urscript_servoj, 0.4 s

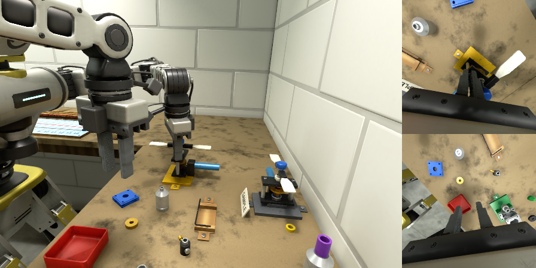R joints 140 42 -127 110 -56 80 -13, 393 -189 1021, 0 0 -100, 91 -41 0, 32. L joints 99 18 -93 86 96 -95 91, 460 52 939, 0 9 -100, -39 92 9, 5. Torso joints 345. Base. Camera 553 -536 1210, -5 94 -33, 100 6 3
servoj([2.4372, 0.7252, -2.2109, 1.9183, -0.9847, 1.3951, -0.2195]) # right
rq_move(181) # right
servoj([1.7239, 0.3093, -1.6231, 1.5089, 1.6802, -1.6605, 1.5928]) # left
rq_move(242) # left
set_torso([0.345])
set_base([0.000, 0.000, 0.0000])

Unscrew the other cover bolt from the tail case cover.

servoj([2.4360, 0.7242, -2.2113, 1.9173, -0.9851, 1.3943, -0.2198]) # right
servoj([1.7349, 0.3121, -1.6479, 1.5174, 1.6906, -1.6395, 2.5713]) # left
rq_move(255) # left
set_base([0.000, 0.000, -0.0001])
